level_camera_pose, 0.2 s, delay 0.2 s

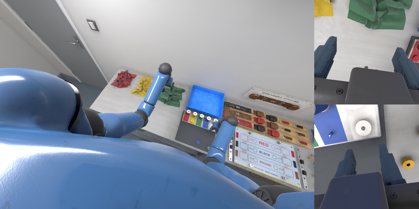R 460 863 222, 1 100 0, 93 0 -36, 41. L 62 667 508, 7 98 18, 93 0 -36, 94. Base. Camera 1752, 0 88 47, 100 0 0
R615716305501600500593500464041 L516667377507598518593500464094 B500500500

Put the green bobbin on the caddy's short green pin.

R606716284501600499593499464044
